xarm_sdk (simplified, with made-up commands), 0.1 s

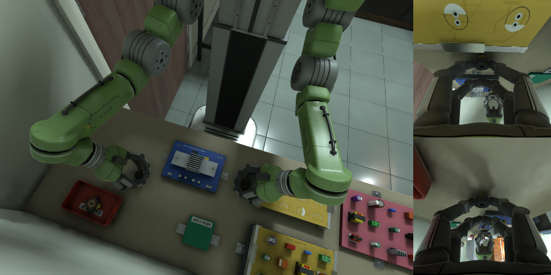R 516 -177 28, -10 54 -84, -98 -18 0, 19, tips 19 -17 146, 18 18 146, -18 5 141, -18 -5 140. L 451 112 29, 0 -54 -84, 100 0 0, 19, tips 18 17 146, 18 -19 146, -18 -5 141, -18 5 141. Base. Camera 625 22 658, -41 -8 -91, -30 95 5
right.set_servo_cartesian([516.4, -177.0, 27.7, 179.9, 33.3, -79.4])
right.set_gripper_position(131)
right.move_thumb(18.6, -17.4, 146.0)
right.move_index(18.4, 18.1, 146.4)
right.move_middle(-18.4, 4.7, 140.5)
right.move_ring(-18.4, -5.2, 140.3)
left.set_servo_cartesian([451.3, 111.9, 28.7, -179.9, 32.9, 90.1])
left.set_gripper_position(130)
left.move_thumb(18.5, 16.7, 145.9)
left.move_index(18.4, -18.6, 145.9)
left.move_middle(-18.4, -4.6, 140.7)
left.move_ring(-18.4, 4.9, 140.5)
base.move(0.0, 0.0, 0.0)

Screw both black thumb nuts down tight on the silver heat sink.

right.set_servo_cartesian([516.6, -176.9, 34.9, 180.0, 33.3, -79.4])
right.set_gripper_position(30)
right.move_thumb(18.6, 16.4, 126.4)
right.move_index(18.4, -27.9, 115.4)
right.move_middle(-18.4, -23.8, 120.4)
right.move_ring(-18.4, 23.2, 120.2)
left.set_servo_cartesian([451.4, 112.0, 35.5, -179.9, 32.9, 90.1])
left.set_gripper_position(28)
left.move_thumb(18.6, -16.7, 126.5)
left.move_index(18.4, 27.5, 115.9)
left.move_middle(-18.4, 25.8, 119.8)
left.move_ring(-18.4, -25.0, 120.1)
base.move(-0.1, 0.0, 0.0)
